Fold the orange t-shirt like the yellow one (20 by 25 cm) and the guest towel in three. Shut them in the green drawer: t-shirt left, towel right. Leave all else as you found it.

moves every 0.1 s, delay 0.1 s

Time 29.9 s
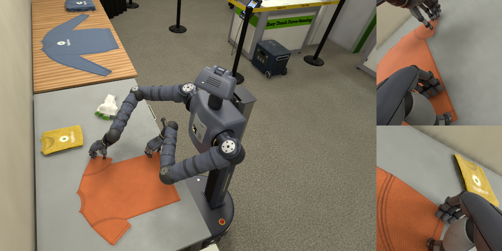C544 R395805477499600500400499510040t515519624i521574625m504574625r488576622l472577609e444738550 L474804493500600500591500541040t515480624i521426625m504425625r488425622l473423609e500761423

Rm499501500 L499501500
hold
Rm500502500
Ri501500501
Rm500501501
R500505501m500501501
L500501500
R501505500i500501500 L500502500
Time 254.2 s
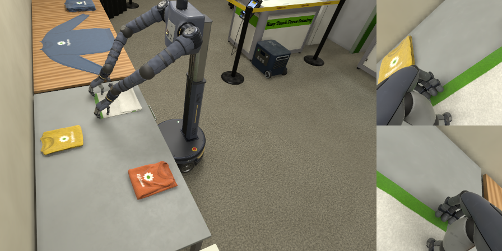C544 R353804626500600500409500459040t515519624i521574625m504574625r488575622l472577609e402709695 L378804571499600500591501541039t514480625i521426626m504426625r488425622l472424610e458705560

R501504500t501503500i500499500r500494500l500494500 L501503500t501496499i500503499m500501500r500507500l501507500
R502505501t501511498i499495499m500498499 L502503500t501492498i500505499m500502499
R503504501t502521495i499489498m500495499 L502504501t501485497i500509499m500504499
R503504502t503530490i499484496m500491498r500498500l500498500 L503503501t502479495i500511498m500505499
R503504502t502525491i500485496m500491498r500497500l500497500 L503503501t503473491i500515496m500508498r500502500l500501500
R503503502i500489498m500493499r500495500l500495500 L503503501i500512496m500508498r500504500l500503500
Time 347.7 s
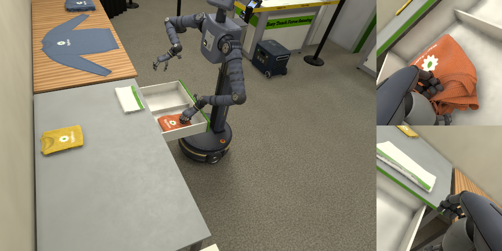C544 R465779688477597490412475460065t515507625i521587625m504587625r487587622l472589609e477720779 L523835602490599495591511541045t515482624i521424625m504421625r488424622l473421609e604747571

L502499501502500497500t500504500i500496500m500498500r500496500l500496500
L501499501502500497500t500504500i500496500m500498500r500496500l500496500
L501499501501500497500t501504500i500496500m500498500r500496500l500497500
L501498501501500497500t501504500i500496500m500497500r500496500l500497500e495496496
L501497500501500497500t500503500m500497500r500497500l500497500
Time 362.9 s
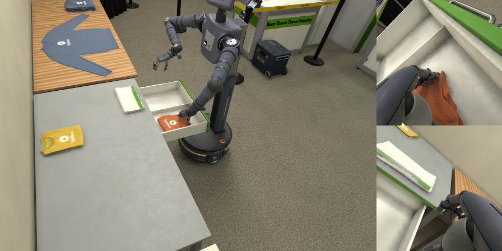C544 R465779688477597490412475460065t515507625i521587625m504587625r487587622l472589609e477720779 L525836603500600500540500409096t517509622i521395624m504395625r487394622l472397603e559717558

Lt499499500
Lt502499500
Lt499499500
Lt501499501
Lt498499501m499501500
Lt501499501
Lt500499500
Lr501500500
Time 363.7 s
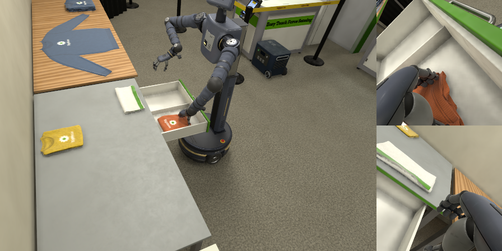C544 R465779688477597490412475460065t515507625i521587625m504587625r487587622l472589609e477720779 L525836603500600500540500409096t517509623i521395624m503395626r487394622l472397603e559717558

hold
Lt502499500
Lt499499500m500500499
Lt501499500
Lt498499501m501500500r500501500
Lt501499500
Lt498499500
Lt499499500
Lt502499500r499501501
Lt499498500
Lt501499500
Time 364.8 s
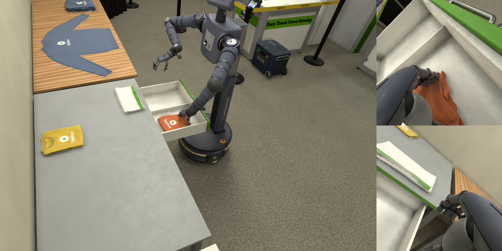C544 R465779688477597490412475460065t515507625i521587625m504587625r487587622l472589609e477720779 L524836603500600500540500409096t517509622i521395624m504394625r488394621l472397603e559717558

Lt498499501
Lt501499501r500501500
Lt499498501m500501501
Lt502499500
Lt499499500
Lt502499500
Lt498499500
Lt501499501
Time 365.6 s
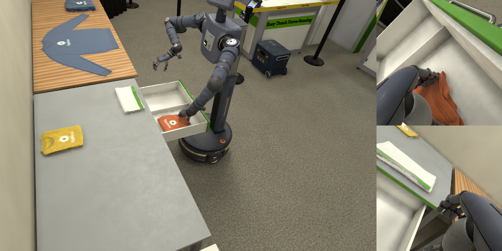C544 R465779688477597490412475460065t515507625i521587625m504587625r487587622l472589609e477720779 L524836603500600500540500409096t517509622i521395624m504395626r487394622l472397603e559717558

Lt498499501
Lt501499500
Lt500499500m500500499
hold
Lt502499500
R497500497500499500500 L500498500t499499500
R493499493500497499500t500499500i500501500m500501500r500501500l500501500 L500491500t501497501i500503501m500503500r500503500l500502501
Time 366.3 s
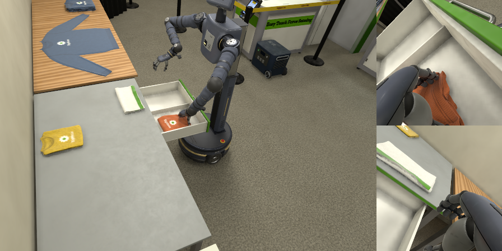C544 R465779688477597490412475460065t515507625i521587625m504587625r487587622l472589609e477720779 L524836603500600500540500409096t517509622i521395624m504394625r487394622l472397603e559717558

R489499488501495498500 L500484499501499500500t498498501i500500501m500500501r500501500l499500500
R486499485501494497500t500499500 L500478499501497500500t499500502i500502501m500502501r500502500l500501501
R482498481501492497500t500498500i500501500m500501500r500501500l500502499 L499473499500496499500t495503500i500500501m500499500r500499500l500499500
R478497478502490497500t500499500 L498469499500495499500t500502500i500501500m500501500r500501500e509475492
R474497475502488497500t500498500i500502500m500502500r500503500l500503499 L496467498500492500500i500501500m500502500r500501500l500501500e519477490
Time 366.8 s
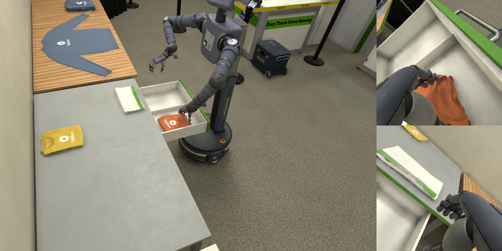C544 R459779681481598490415479452067t515506625i521588625m504588625r487588622l473589609e475718776 L524827603500600500544500410096t514508624i521397625m504396625r488396622l472398603e560709555

R472497473502488496500t500499500r500501500 L495467497500489500500t502499501m500501500r500501500l500499499e521479491
R473497474502489497500t500497500i500503500m500503500r500503500l499505498 L495470495500488500500t500496501i500503501r500504500l500503502e522481492
R476497477502490497500 L495474494500488500500t500491502i500505501m500501500e520485494
R479498480502490498500t500497500i500502500m500502500r500503500l500503499 L495477495501488500500t500497500i500505500m500504500r500503500l500501501e520488495
R480497482502491498500i500502500m500502500 L495479496501489499500t500499500m500505500r500503500l500503501e517488496
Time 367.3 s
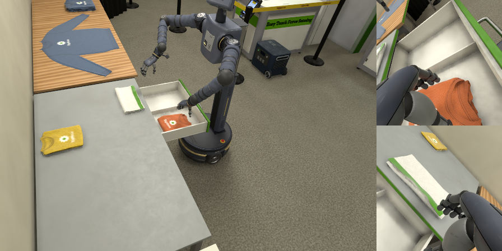C544 R445777667490599491427487433074t515503625i521591625m504591625r487592622l473590609e468712767 L522809600500600500561500421089t515503625i521402626m504398625r488400622l472400605e571698551

R482498483502492498500t500498500 L495480495500489500500t500501499m500505500l500503501e516489497
R483499482501493499500l500502499 L494481495500489500500l500502501e514491497
R481500480501492499500t500498500i500501500m500502500r500502500l500502499e491490477 L494478494500489500500i500502500m500504500r500503500l500502501e519492497
R477500477502491498500t500499500 L493473493500487499500t500498499e529498497
R478499478502491498500t500498500i500502500r500502500l499503499 L493474493500487500500t500496500i500504500m500504500r500504500l500501500e533504498
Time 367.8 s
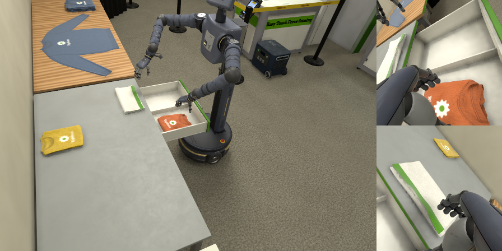C544 R434777657495600493438492422079t515500625i522593626m504594625r487594622l473593608e463708757 L519798597500600500576500435084t515504624i521405625m504405625r488404622l473404606e580693550

R485500484501493499500t500499500e497496486 L496482494500491500500t500497500i500501500m500501500l500502501e527509500
R490499490501496500500e497497487 L497488496500495500500t500491501i500506501m500503500e521510502
R492500492501497500500e498495488 L497490498500496500500t500497500i500501500m500501500e517512501
R493501492501497500500 L497491497500496500500t500493500i500504500m500502500e518517503
R492500492501497500500 L496491497501495500500t500503499i500498499m500499500e518517503
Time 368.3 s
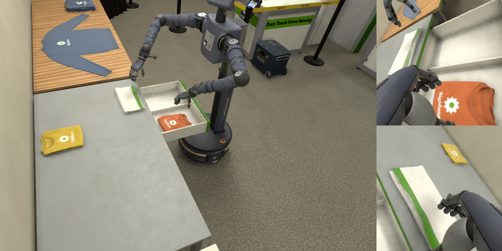C544 R428777650497600496446495416081t515498625i522595626m504595625r487596622l472596607e460704746 L516789595500600500584500446072t515496625i521410626m504408625r488407622l473406607e594697549

R493500492500497500500 L497491497501495500500i500498500e519519504
R493500492500497499500t500499500i499501500m500502500r500501500l500501499 L497490496500496500500t500502500i500499500m500501500r500502500l500502501e518520505
R493501493501497499500 L497491497499497500500i500501500e515522506
R493500493501497500500 L497491497500496500500e514520506
R494500493 L496491497500496500500e513522507
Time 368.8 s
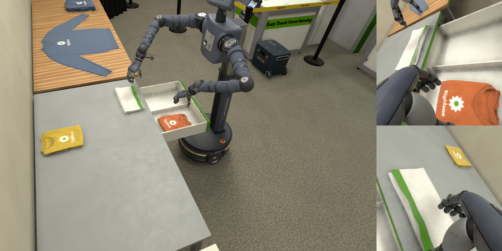C544 R424777645498600497451497413084t515497624i521596626m504596625r487596622l473594607e460703740 L515784593501600500588500452072t515497624i521409625m504409625r488409622l473408608e603707552

R494500493500498500500 L496491496500496501500e511522508
R494501493500497500500 L497491496500496501500e511523509
R493501493501497500500 L497491496500496500500e509524510
R493501494501497500500r500501500 L497491496500496500500i500501500m500501500r500501500l500501500e507525511
R491501490501496499500 L495488494499495500500t500497500i500502500r500502500e506537517
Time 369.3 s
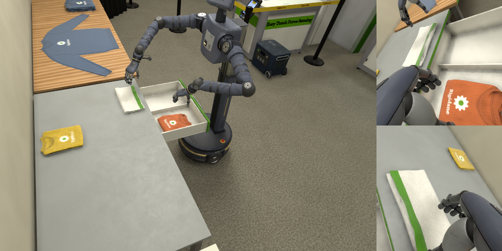C544 R420777641499600498456498410084t515497624i521596626m504596625r487596622l473594607e460704735 L513780591500600501591500459072t515496625i521410625m504409625r488409622l473408608e609719556

R487502485501495499500 L493482492499492500500t500492500i500504500m500502500l500501500e503550525
R486501483501494500500 L493481490500491500500t500498500i500502500m500501500e498550527
R488502486501495500500 L494483490500492500500t499501500i501500500m500501500l500502501e492541524
R492501491501497500500 L496489494500495500500i500499500e492527516
Ll500500501e495511507
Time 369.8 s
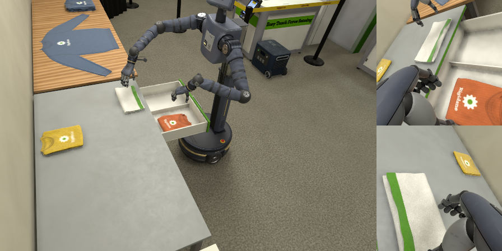C544 R414778634500600500464500407084t515497624i521596626m504596625r487597622l473594607e461709724 L510772587500600501596500471067t515493625i521412625m504411625r488411622l473410609e610741567

L499498501499499500500t500501500
hold
hold
L500500500
R499502500 L500503500
R500509500e500508500 L500509500e500509500
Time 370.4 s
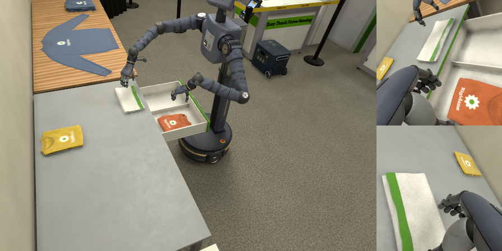C544 R414779634500600500464500407084t515497624i521596626m504596625r487597622l473594607e461709722 L510771587500600500596500473068t515494625i521412625m504411625r488411622l473411609e608744569

R500518500e500517500 L500518500e499518500
R500525500e500524500 L500524500e500524500
R499526499e501526499 L500527500e501524501
R500526500e501525500 L500526500e500524501
R500522500e500523500 L500523500e500523500
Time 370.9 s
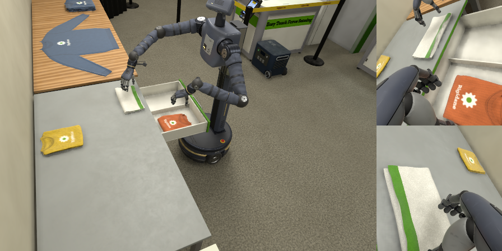C544 R414789634500600501464500407084t515497624i521596626m504596625r487597622l473594607e462719722 L510781587500600500596500473068t515494625i521412625m504411625r488411622l473411609e609753570

R500517500e499519502 L500517500e498521499
R500509500e499512502 L500509501e498514498
Re500505502
L501500500
hold
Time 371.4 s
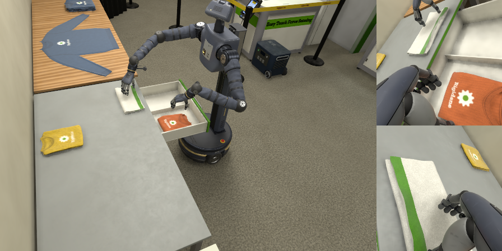C544 R413796634500600500464500407084t515497624i521596626m504596625r487597622l473594607e461727722 L510788587500600500596500473068t515494625i521412625m504411625r488411622l473411609e608761569

L500501500
hold
R500501499
R500502497
R500503495
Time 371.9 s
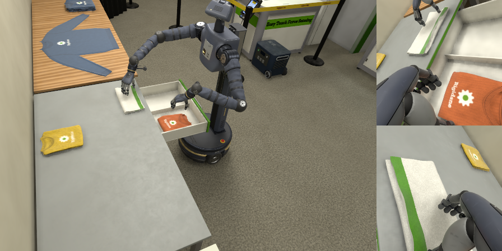C544 R414796634500600500464500407084t515497624i521596626m504596625r487597622l473594607e461727722 L510789587500600500596500473068t515494625i521412625m504411625r488411622l473411609e609761569

R500503495499500500500
R500503495
R499503495
R500503495
R500504496
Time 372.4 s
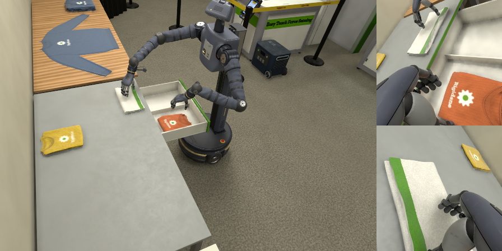C544 R413798631500600500464500407084t515497624i521596626m504596625r487597622l473594607e462729719 L510789587500600500596500473068t515494625i521412625m504411625r488411622l473411609e609761569

R500505497
R500505498
R500504500
R500504500
R500505500
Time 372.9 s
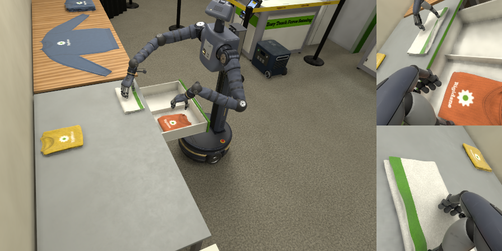C544 R413800630500600500464500407084t515497624i521596626m504596625r487597622l473594607e463730717 L510789587500600500596500473068t515494625i521412625m504411625r488411622l473411609e609761569

R500506500
R500506500
R500506500
R500506500i500501500
R500507501
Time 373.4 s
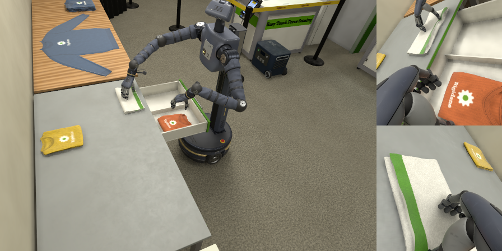C544 R413802630500600499464499407084t515497624i521596626m504596625r487597622l473594607e464732716 L510789587500600500596500473068t515494625i521412625m504411625r488411622l473411609e609761569

R500509501i501501500m501501500
R500509501
R499501500
R500501500t501500500
Rm500501501
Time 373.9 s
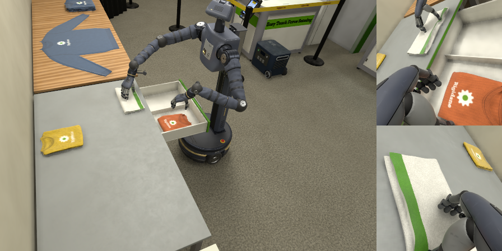C544 R413803630500600499464499407084t515497624i521596626m504596625r487597622l473594607e464733715 L510789587500600500596500473068t515494625i521412625m504411625r488411622l473411609e609761569

hold
Ri500501499
Rt500501500
R501503500
R501503501501502500500i499501500
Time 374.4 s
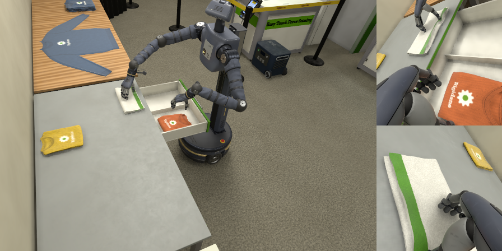C544 R413803630500600499464499407085t515497624i521597625m504596626r487597622l473594607e464732715 L510789587500600500596500473068t515494625i521412625m504411625r488411622l473411609e609761569

R501503501501503499500m500501500
R501503501501505499500
R501504501501507499500
R501504501501509500500
R501503501501510500500t502500501i500499501m499499500
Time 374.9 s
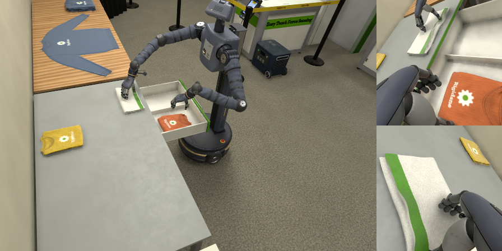C544 R414803630500600500456500410085t514497624i521597625m505598625r487597622l473594607e463731716 L510789587500600500596500473068t515494625i521412625m504411625r488411622l473411609e609761569

R501503502500511500500
R500504502500511500500
R500504502501511499500r500497500l500501500
R501504501501511499500t501505500i500498500m500498500r500495500
R501504501501512500500t501510501i500495500m500497500
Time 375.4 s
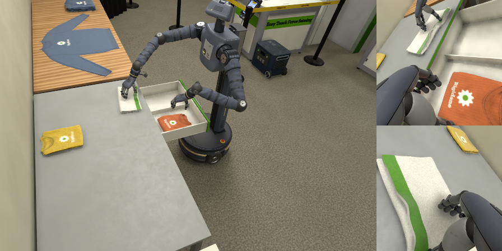C544 R414803630500600500440500420085t514497625i521596626m504597625r487596622l473594607e463728717 L510789587500600500596500473068t515494625i521412625m504411625r488411622l473411609e609761569

R501504501501512500500t501513501i500494501m500496500l500499500e500492496
R501503501501511499500t502510501r500498500l500498501
R500503501500510500500t502504500i500497500r500497500
R500504501500510500500t501498499i500500499l500498501
R500504501501509500500t501496499r500498500
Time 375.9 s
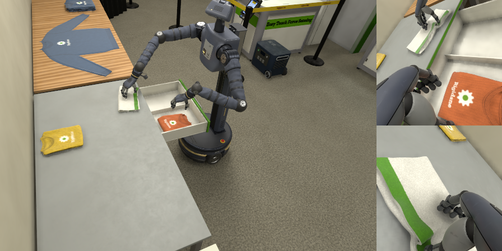C544 R414803630500600500426499433070t514507625i521591626m505594625r487591622l473593608e462725715 L510789587500600500596500473068t515494625i521412625m504411625r488411622l473411609e609761569

R501504501501506499500t501498500i500500499m499498501r500497500l500497501
R501504501501505500500t501499500i500499500m499497500r500496500l500497501
Rt501499500
hold
Rl500499500
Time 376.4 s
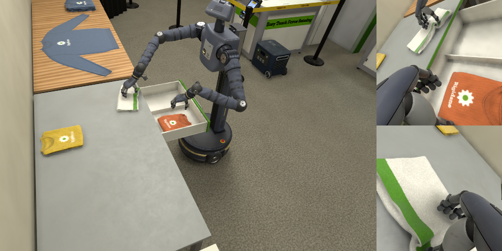C544 R415803630499600500420500439072t513505625i521590626m504593625r487587622l473589609e463724714 L510789587500600500596500473068t515494625i521412625m504411625r488411622l473411609e609761569

R500503501500500499500t502499500
hold
Ri500501500
R500500500500500500500t501499500
hold
hold
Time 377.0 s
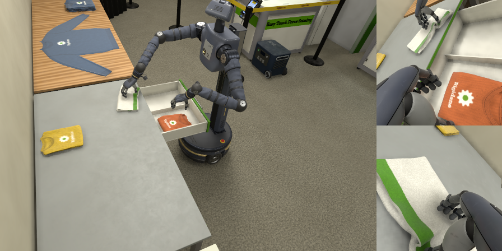C544 R414802630500600500421500439072t514504625i521590626m504592625r487586622l473588609e463724714 L510789587500600500596500473068t515494625i521412625m504411625r488411622l473411609e609761569

hold
R500500500
hold
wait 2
R500503501
R501505502501501499500t501499500m500500501r500501500l500501500
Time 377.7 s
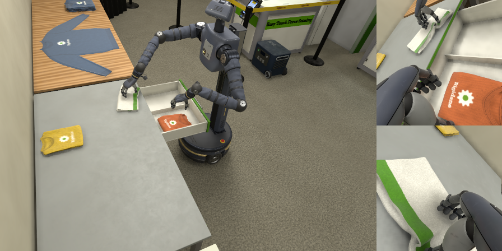C544 R414802630500600500421500439073t514503625i521590626m504592625r487586622l473588609e462724714 L510789587500600500596500473068t515494625i521412625m504411625r488411622l473411609e609761569

R501505503t501494500i500506500m500504500r500508500l500507498
Rt501495500i500505500m500503500r500509500l500507497
R500504503500501500500t501488499i500511500m500510500r500514500l500512494
R499504503500502500500t501493499i500507499m500505500r500507500l500506497
Rt501487497i500510498m500511500r500510500l500506497
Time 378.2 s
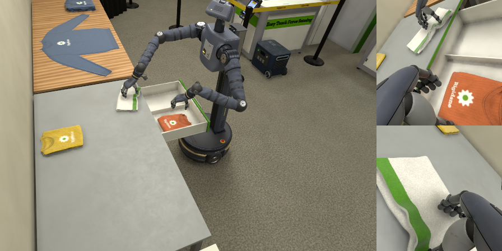C544 R415803630500600500420500440084t514497625i521596626m504598625r487597622l473595607e462725714 L510789587500600500596500473068t515494625i521412625m504411625r488411622l473411609e609761569

R500504502501502499500t501491498i500508498r500504500l499506497
R500504502501503499500t501489497i500509497m499510500r500505499
R500503502500503500500t501494497m499508499l499506497
R500503502500503500500t501497498
R500503502501504499500t500503501
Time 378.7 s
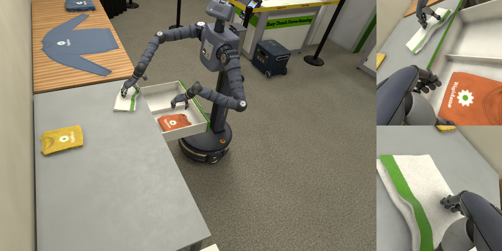C544 R415803631500600500418500443096t516483621i521608623m504609625r487607621l472602603e462725715 L510789587500600500596500473068t515494625i521412625m504411625r488411622l473411609e609761569

R500502501501504499500t499506503i501502499m499501500
R500502501501505499500i501501499
R500502502501505499500m499499501
R500502503501506499500i500501499m499498501
R500502502500506499500m499497501
